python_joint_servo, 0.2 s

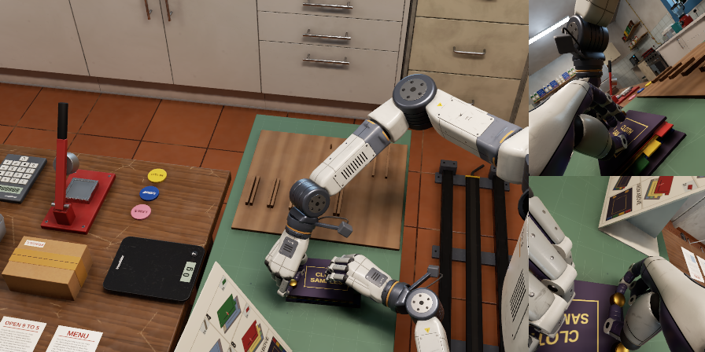R joints 83 45 -109 91 106 -33 -35, 553 -145 24, 0 -1 -100, 37 93 -1, 5, tips 18 32 106, 19 61 108, 7 44 63, -10 42 57, -22 41 51. L joints 17 4 -72 101 -52 -53 67, 445 -180 50, 64 -30 -71, -64 31 -70, 15, tips 15 -33 123, 21 -62 126, 4 -62 125, -12 -63 122, -28 -65 109. Torso joints 688. Base. Camera 378 761 1304, 17 -69 -71, -98 -20 -4
right.servo_j([1.443, 0.782, -1.900, 1.588, 1.847, -0.580, -0.606])
right.gripper.move(0.005)
right.move_thumb(0.018, 0.032, 0.106)
right.move_index(0.019, 0.061, 0.108)
right.move_middle(0.007, 0.044, 0.063)
right.move_ring(-0.010, 0.042, 0.057)
right.move_little(-0.022, 0.041, 0.051)
left.servo_j([0.293, 0.068, -1.255, 1.768, -0.905, -0.926, 1.175])
left.gripper.move(0.015)
left.move_thumb(0.015, -0.033, 0.123)
left.move_index(0.021, -0.062, 0.126)
left.move_middle(0.004, -0.062, 0.125)
left.move_ring(-0.012, -0.063, 0.122)
left.move_little(-0.028, -0.065, 0.109)
torso.move(0.688)
base.move(0.000, 0.000, 0.000)

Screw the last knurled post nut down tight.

right.servo_j([1.526, 0.780, -2.031, 1.671, 1.554, -0.450, -0.104])
right.gripper.move(0.000)
right.move_thumb(0.019, 0.039, 0.102)
right.move_index(0.020, 0.053, 0.104)
right.move_middle(0.007, 0.045, 0.063)
right.move_ring(-0.010, 0.042, 0.056)
right.move_little(-0.021, 0.041, 0.051)
left.servo_j([0.291, 0.069, -1.256, 1.746, -0.905, -0.922, 1.184])
left.gripper.move(0.043)
left.move_thumb(0.013, -0.004, 0.126)
left.move_index(0.021, -0.063, 0.126)
left.move_ring(-0.012, -0.064, 0.122)
